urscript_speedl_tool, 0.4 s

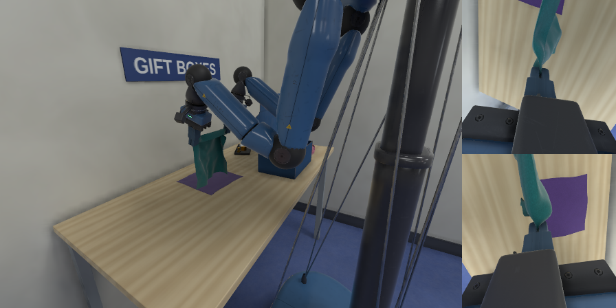R -24 184 902, -32 95 1, -79 -27 55, 3. L -137 185 726, -20 92 34, 79 36 -49, 2. Base. Camera 471, -1 31 95, 100 4 0

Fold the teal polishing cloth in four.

speedl(in_tool([-0.010, 0.020, 0.024, -0.01, -0.20, -0.04]), a=5) # right
rq_move(244) # right
speedl(in_tool([-0.014, -0.019, 0.026, -0.07, -0.22, 0.03]), a=5) # left
rq_move(255) # left
set_base([0.000, 0.000, 0.000])
